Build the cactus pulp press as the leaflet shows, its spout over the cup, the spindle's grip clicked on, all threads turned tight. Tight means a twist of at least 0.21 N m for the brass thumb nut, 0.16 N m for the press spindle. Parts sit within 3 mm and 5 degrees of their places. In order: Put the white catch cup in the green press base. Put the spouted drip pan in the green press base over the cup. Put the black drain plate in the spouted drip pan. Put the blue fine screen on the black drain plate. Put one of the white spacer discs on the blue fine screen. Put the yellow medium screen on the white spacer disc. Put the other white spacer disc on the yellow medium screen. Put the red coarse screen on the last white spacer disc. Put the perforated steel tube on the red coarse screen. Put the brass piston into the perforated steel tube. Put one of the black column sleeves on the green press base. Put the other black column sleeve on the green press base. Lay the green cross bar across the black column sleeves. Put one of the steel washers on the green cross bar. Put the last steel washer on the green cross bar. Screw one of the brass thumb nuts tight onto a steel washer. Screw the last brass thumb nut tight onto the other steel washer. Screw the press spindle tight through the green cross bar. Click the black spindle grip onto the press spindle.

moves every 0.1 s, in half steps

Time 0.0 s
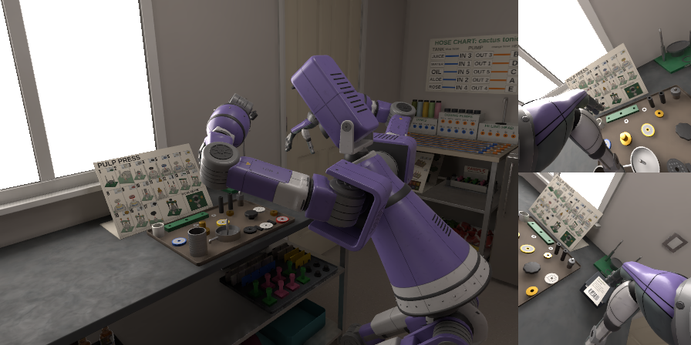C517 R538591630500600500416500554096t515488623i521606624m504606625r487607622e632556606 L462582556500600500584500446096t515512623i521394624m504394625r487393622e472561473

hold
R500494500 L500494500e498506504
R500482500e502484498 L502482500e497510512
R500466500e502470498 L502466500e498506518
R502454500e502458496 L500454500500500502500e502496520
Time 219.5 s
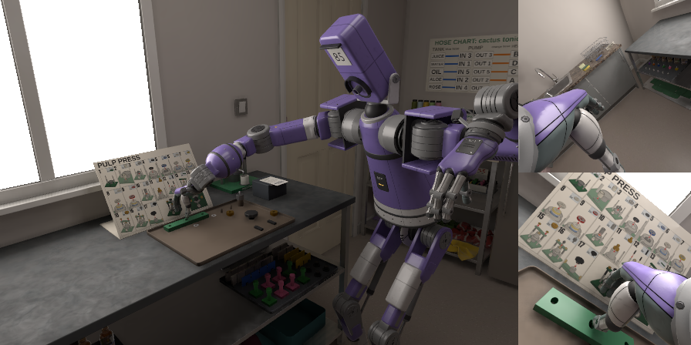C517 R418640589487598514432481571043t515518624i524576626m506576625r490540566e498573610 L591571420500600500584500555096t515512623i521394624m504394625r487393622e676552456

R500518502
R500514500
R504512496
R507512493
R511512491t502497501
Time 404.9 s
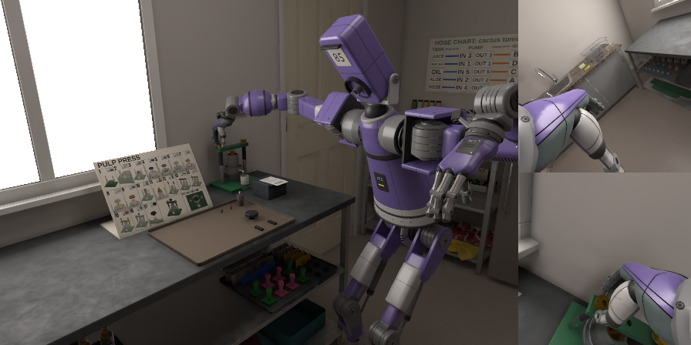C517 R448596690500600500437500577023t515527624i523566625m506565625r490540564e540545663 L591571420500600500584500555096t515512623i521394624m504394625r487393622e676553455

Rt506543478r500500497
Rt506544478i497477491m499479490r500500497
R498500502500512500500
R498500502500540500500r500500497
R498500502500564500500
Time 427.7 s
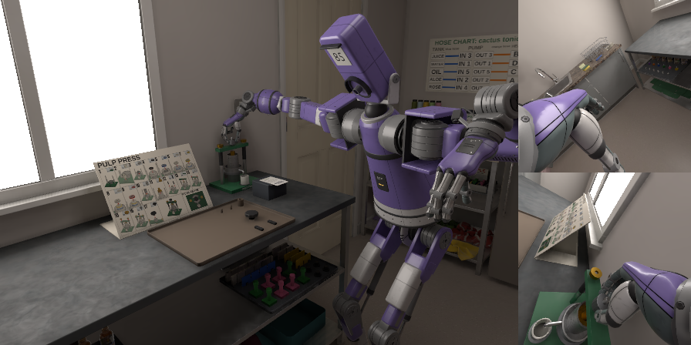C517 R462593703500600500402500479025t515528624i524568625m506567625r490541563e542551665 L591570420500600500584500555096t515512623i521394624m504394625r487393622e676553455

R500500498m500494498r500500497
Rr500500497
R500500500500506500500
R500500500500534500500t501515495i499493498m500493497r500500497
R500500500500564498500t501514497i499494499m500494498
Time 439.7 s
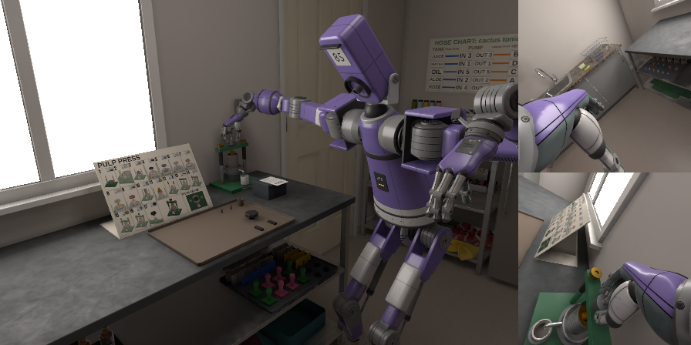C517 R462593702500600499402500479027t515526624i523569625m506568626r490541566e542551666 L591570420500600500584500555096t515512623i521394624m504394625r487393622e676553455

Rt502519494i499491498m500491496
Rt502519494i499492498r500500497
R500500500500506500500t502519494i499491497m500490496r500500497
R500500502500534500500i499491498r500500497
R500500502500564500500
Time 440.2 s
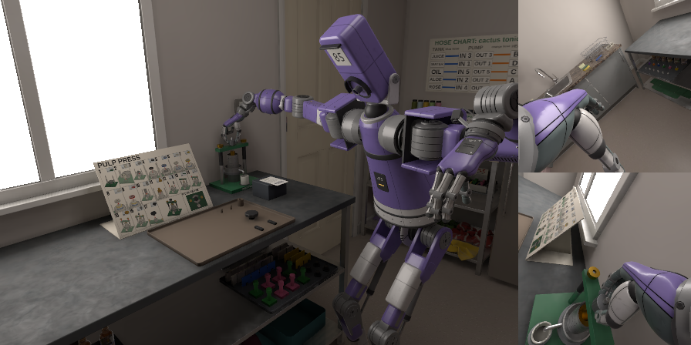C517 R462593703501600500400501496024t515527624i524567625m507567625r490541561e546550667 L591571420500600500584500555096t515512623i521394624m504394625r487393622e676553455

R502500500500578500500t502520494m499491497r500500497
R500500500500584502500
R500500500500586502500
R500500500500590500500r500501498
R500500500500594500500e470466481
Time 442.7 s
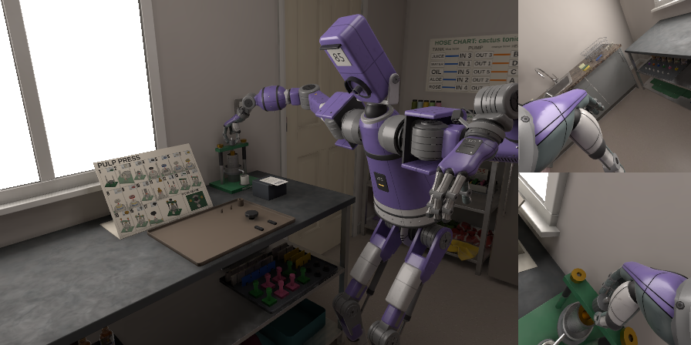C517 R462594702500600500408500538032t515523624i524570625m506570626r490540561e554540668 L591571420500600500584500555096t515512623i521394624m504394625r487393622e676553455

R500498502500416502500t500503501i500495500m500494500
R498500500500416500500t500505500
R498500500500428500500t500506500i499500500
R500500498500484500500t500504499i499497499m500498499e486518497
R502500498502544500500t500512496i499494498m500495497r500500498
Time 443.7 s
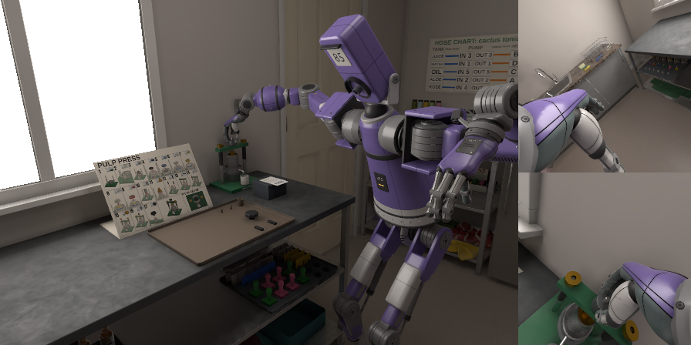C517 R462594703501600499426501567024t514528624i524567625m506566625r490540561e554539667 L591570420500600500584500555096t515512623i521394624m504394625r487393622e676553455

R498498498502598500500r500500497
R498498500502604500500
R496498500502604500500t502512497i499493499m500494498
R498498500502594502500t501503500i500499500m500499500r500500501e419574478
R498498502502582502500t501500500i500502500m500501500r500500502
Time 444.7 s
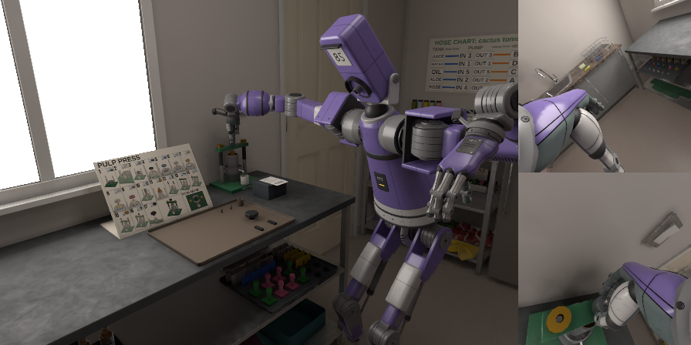C517 R462593703500600501492499600031t515524624i524570625m506569625r490540561e537547662 L591570420500600500584500555096t515512623i521394624m504394625r487393622e676553455

R502502500498398498500
R502502500498392500500
R502500500498396500500
R502498502500402502500t500499500m500501500r500500502
R500498502500404502500r500500503
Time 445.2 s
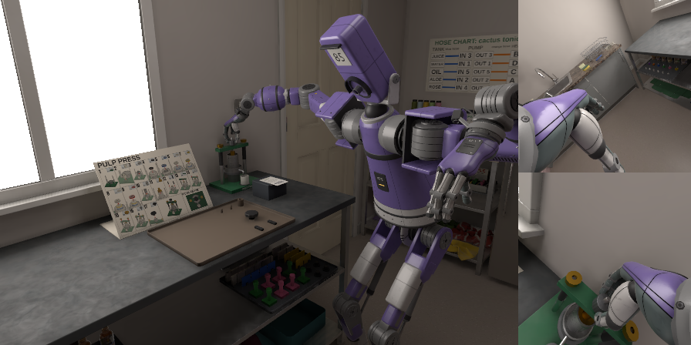C517 R462594702501600500420501560031t514524624i524570625m506570625r490540561e554539667 L591571420500600500584500555096t515512623i521394624m504394625r487393622e676553455

R498500502500410502500t501500500i500499500m500499500r500500505
R498500500500414500500t501503500i500495500m500496500
R498500502500416500500
R500500500500430500500i500499500m500496500
R500500500500484500500t500500501i500501500m500501501
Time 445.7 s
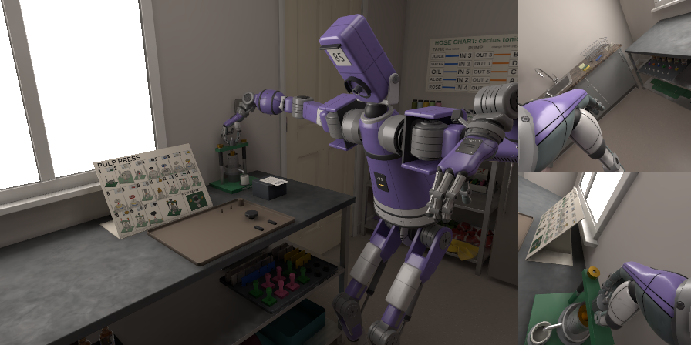C517 R462594702500600499401500487028t515525624i524568626m506567625r490540566e546551667 L591570420500600500584500555096t515512623i521394624m504394625r487393622e676553455

R502500500500544500500t500505499i499496499m500498499r500500499
R504500500502576500500t501514497i499492498m500494498r500500497
R502500498500584500500t502519494i499488497m499491496
R498500500500588500500t502517495m499490496r500500497
R498500500500590502500i498488497m499489496r500500497
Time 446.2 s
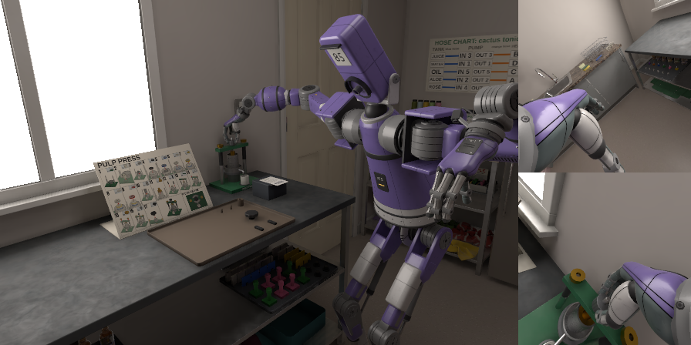C517 R462594702501600499416501554024t515527624i525567625m506566625r490540563e554540668 L591571420500600500584500555096t515512623i521394624m504394625r487393622e676553455

R500498500502594502500t502517495m500490497
R500498500500596500500t503518495m500491497r500500497
R498498500500604500500r500500497
R498498500500604500500t502512497i499493498m500494498r500500499
R498498500502586502500t500503500i500499500m500499500r500500501e430560483
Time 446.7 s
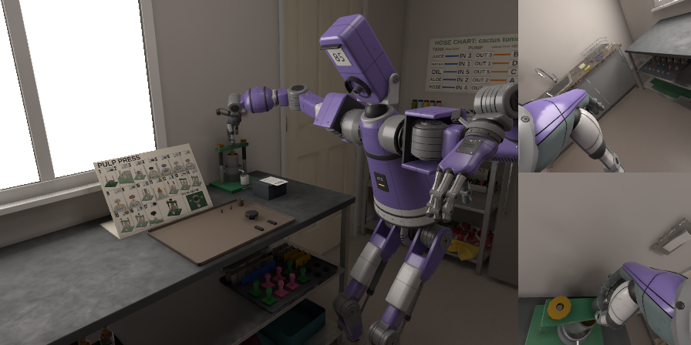C517 R462594702500600500489500599025t514526624i524566625m506566625r490540559e541539663 L591571420500600500584500555096t515512623i521394624m504394625r487393622e676553455

R498498500502564502500t501500500i500501500m500501500r500500502e442580486
R500498502500556502500t501499500i500502500m500502500
R502502502498548500500t501499499i500503500m500502499e438596466
R502506500500510498500i500503500
R496502496500470498500
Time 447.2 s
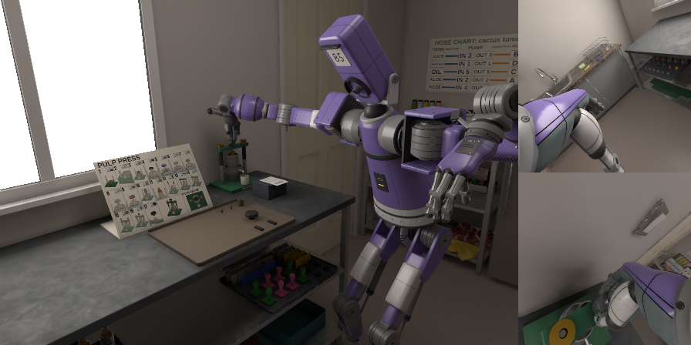C517 R462594703500600501520499598031t514523624i524569625m506569625r490540561e529557658 L590571420500600500584500555096t515512623i521394624m504394625r487393622e676553455

R502498500500450498500t500501500i500502500m500502500r500500501
R504500498498444500500t500502500
R502502498498424500500
R500502498498402500500t500502500
R502500500498394500500
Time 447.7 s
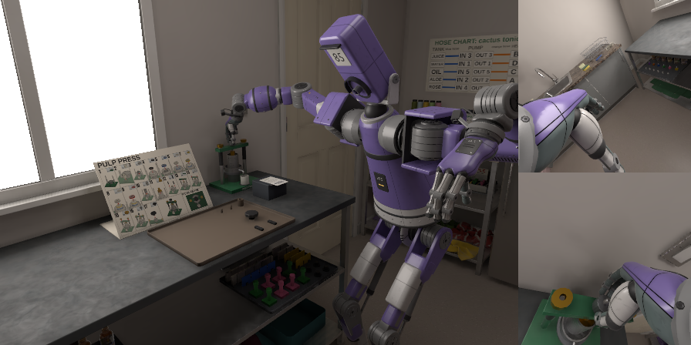C517 R462594702501600501454500589031t515524624i524571625m506570625r490540562e545537664 L591571420500600500584500555096t515512623i521394624m504394625r487393622e676553455

R504500502498396500500
R502500502498402500500
R498500500498408502500t500499500r500500501
R498500500498414502500t500499501i500499500m500500501r500500505
R498500500498414502500t500503501i500495500m500496501
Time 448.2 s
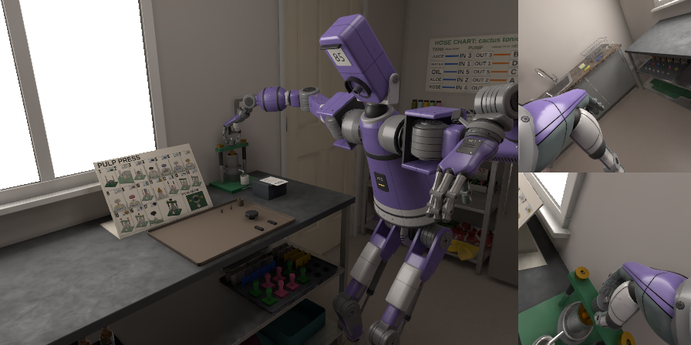C517 R462594702501600500403501525031t515524624i524570625m506571625r490540564e554542668 L591571420500600500584500555096t515512623i521394624m504394625r487393622e676553455

R498500502500416500500r500500503e455562495
R498500500500424500500t500505500i500495500m500495500
R500500498500478500500t501506498i499497499m500498499
R500502500502540500500t501514496i499494498m500496498r500500497
R504500500502574500500t502521494i499494498m500494497
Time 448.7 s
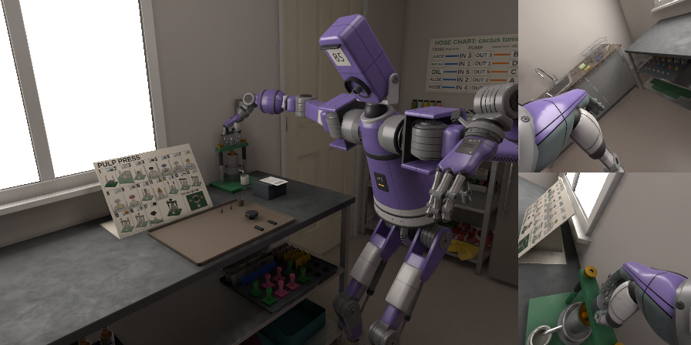C517 R462594703501600500400501508025t515527624i524567625m506567625r490540565e549549668 L591571420500600500584500555096t515512623i521394624m504394625r487393622e676553455

R502500500500584500500t502518495r500500497
R498500500500588500500t502518495i498491498m500492497r500500497e518456496
R498498500500588502500r500500497
R498498500500592502500r500500497
R498500500500598500500r500500497
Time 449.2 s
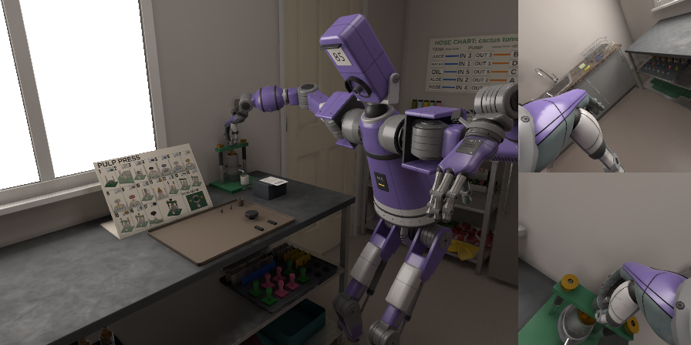C517 R462594702501600500438501578024t514528624i524567625m506567625r490540560e552539667 L591571420500600500584500555096t515512623i521394624m504394625r487393622e676553455

R498498500500604500500
R498498502500606502500t502513496i499494498m500495498
R498498502500598502500t501504499i500498499m500498499r500500501
R500498504500584500500t501500500i500501500m500501500
R502500504500566500500t501500500i500503500m500502500e422596462
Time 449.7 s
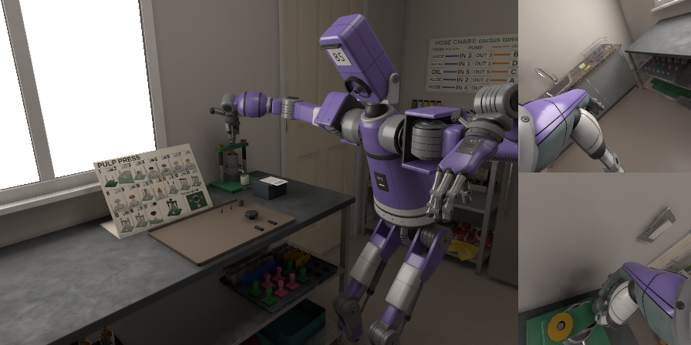C517 R462593703499600500517500599028t513524625i524567625m506567625r490540559e533551661 L591571420500600500584500555096t515512623i521394624m504394625r487393622e676553455

R504506502500516498500t501500500i500504501m500502500e481530492
R500504498500460498500t501500499i500504500m500503500e547450525
R504500498500432498500t501499500i500502500
R506500499498412498500m500501500
R504506498498394498500
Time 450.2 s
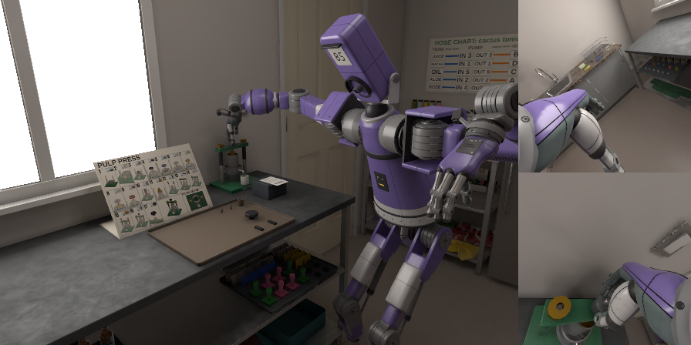C517 R462594703501600501469499595033t514523624i524571625m506570625r490540560e542543664 L591571420500600500584500555096t515512623i521394624m504394625r487393622e676553455

R504502500496392500500
R502500500496398500500r500500501
R500500500498402500500r500500503
R500500502498408502500r500500505
R500498502498410502500t501504500i500498500m500498500r500500505
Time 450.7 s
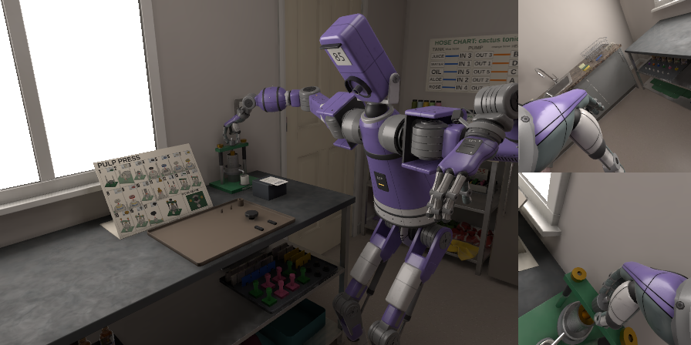C517 R463594703501600500407501536032t514523625i524571625m506570625r490540563e554542668 L591571420500600500584500555096t515512623i521394624m504394625r487393622e676553455

R498500500498412502500t501506500i500496500m500496500r500500504
R498500500500416500500m500496500
R498500498500428500500t500501500i499500500m500498500
R500500498500458500500t500508498i499497499m500498499r500500499
R500500498500486500500t501516495i499493498m500495498r500500497
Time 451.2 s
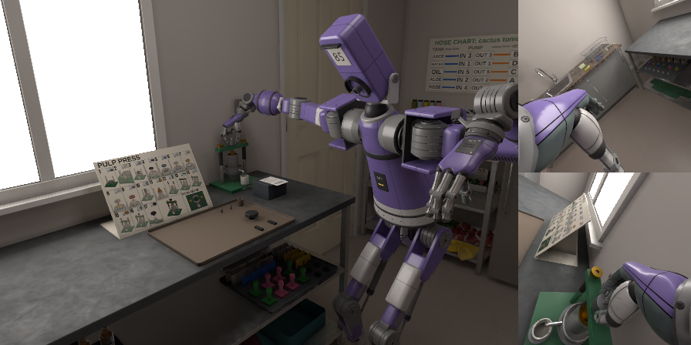C517 R462594703500600500402500479026t515527625i523569625m506568625r490540566e543552666 L591571420500600500584500555096t515512623i521394624m504394625r487393622e676553455

Rt501521493i500492498m500493497
Rt500514496i500495499m500495498r500500497
R498500500500510500500t500515496i499493499m500493498r500500497
R498500500500540500500t500517495i499492498m500492497
R500500500500568500500t501520494i499491498m500492497r500500497
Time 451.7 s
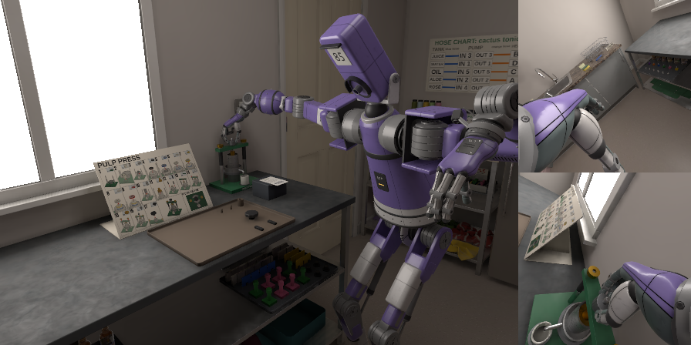C517 R462594703501600500400501498024t515528624i524567625m506567625r490540561e546550667 L591571420500600500584500555096t515512623i521394624m504394625r487393622e676553455

R500500500500582502500i499492498r500500497
R500500500500584502500
R500498500500588500500r500501497
R498500500500590500500
R498500500500594500500
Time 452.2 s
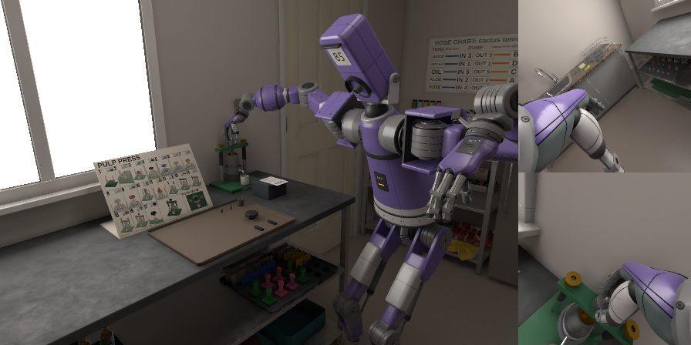C517 R462594702501600500428501570024t514528624i524567625m506567625r490541557e553538667 L591571420500600500584500555096t515512623i521394624m504394625r487393622e676553455

R498498500500600502500t503520494r500501499
R498498502500606502500
R498498502500600502500t502511497i499496499m500495499
R498498502500584500500t500501500i500499500m500499500r500499500e430574481
R500498504500568500500t501499500i500501500m500501500e434598481
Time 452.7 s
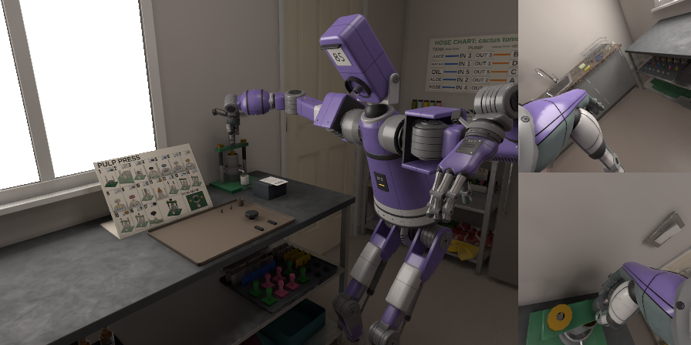C517 R462594702500600500504500600027t513525625i524567625m506567625r490541556e537544662 L591571420500600500584500555096t515512623i521394624m504394625r487393622e676553455

R502500504500564500500t501500500i500503500m500502500
R502502500500532500500t502500500i500504500m500503500
R502508496498484498500t501501499e524472516
R502500500500450498500i500501500e564416532
R508502499498440498500i500499500
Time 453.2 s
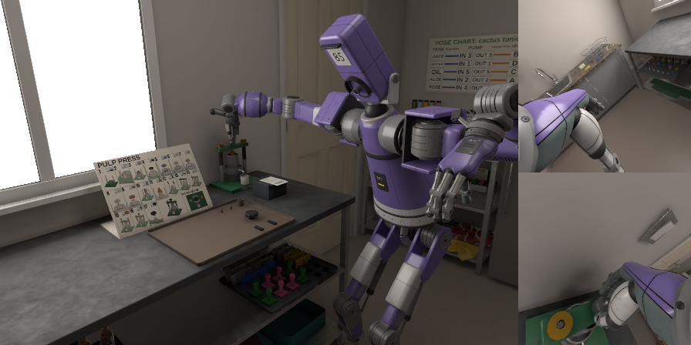C517 R462594703500600501502499600032t514523624i524571625m506570625r490541556e534550661 L591570420500600500584500555096t515512623i521394624m504394625r487393622e676553455

R504502498498422498500t500501500m500499500
R500502498496402500500
R502502500496394500500
R502500500498400500500
R500498500498402500500t500499500i500501500m500501500r500500503
